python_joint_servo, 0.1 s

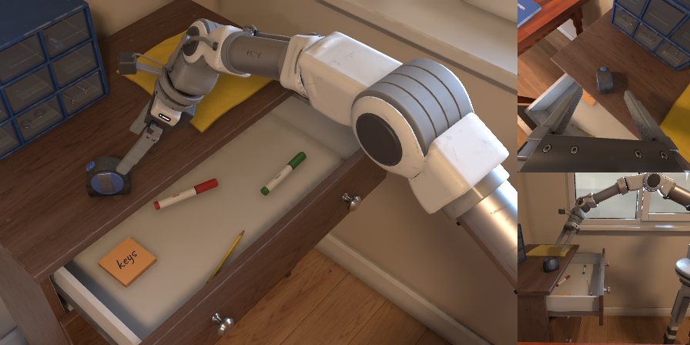R joints 5 58 -5 56 -140 -46 -67, 776 5 258, 46 35 -81, 60 -80 0, 80. Torso joints 236. Camera 157 380 948, 46 -50 -74, -74 -67 0
arm.servo_j([0.087, 1.013, -0.082, 0.969, -2.442, -0.808, -1.166])
arm.gripper.move(0.080)
torso.move(0.236)

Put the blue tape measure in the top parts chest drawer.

arm.servo_j([0.085, 1.025, -0.082, 0.959, -2.441, -0.805, -1.163])
